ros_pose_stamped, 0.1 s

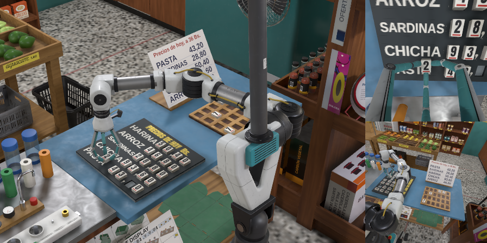R 620 185 35, 0 0 -100, -88 48 0, 29, tips 0 -21 200, 19 10 199, -18 10 200. Base. Camera -830 1106 1383, 60 -56 -57, -67 -74 1
pose: {position: {x: 0.6201, y: 0.1851, z: 0.0355}, orientation: {x: -0.511, y: 0.860, z: 0.000, w: 0.001}}
gripper: {position: 0.0290}
thumb: {thumb_x: 0.0000, thumb_y: -0.0210, thumb_z: 0.1997}
index: {index_x: 0.0186, index_y: 0.0103, index_z: 0.1994}
middle: {middle_x: -0.0179, middle_y: 0.0099, middle_z: 0.1995}
base: {forward: 0.0000, left: 0.0000, turn_left: 0.000}

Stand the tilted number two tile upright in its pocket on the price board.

pose: {position: {x: 0.6149, y: 0.1862, z: 0.0515}, orientation: {x: -0.511, y: 0.860, z: 0.000, w: 0.001}}
gripper: {position: 0.0142}
thumb: {thumb_x: 0.0000, thumb_y: -0.0139, thumb_z: 0.1979}
index: {index_x: 0.0077, index_y: 0.0028, index_z: 0.1956}
middle: {middle_x: -0.0091, middle_y: 0.0047, middle_z: 0.1968}
base: {forward: 0.0001, left: -0.0001, turn_left: 0.000}
